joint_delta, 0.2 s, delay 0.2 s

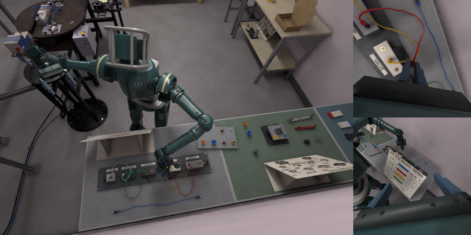R joints 62 79 -8 116 -49 87 -35, 331 -262 1361, 35 74 -58, 93 -19 32, 110. L joints 89 66 -101 104 67 -78 122, 481 387 994, 22 24 -95, 97 -20 17, 12. Torso joints 480. Base. Camera 665 489 2099, -46 -15 -88, -36 93 3

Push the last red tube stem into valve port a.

R500501501501500500500500 L506554454654327392491488 B500500500
